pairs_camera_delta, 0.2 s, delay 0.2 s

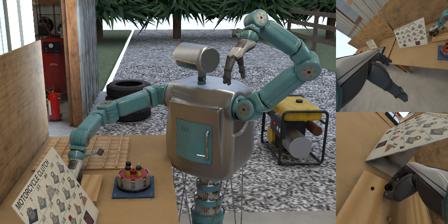R -358 320 1545, 0 96 28, -24 27 -93, 18, tips 15 24 124, 15 70 125, 7 44 74. L 238 -120 1422, 0 96 28, 63 -22 75, 96, tips 15 12 123, 21 -106 124, 4 -106 125. Base. Camera 776, 0 -96 -28

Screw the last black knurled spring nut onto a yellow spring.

R: grip=-8 thumb thumb_x=+0 thumb_y=+6 thumb_z=+0 index index_x=+0 index_y=-6 index_z=+0 middle middle_x=+0 middle_y=+0 middle_z=-1 | L: position x=+0 y=+0 z=+0 | base forward=+0 left=+0 turn_left=+0.0
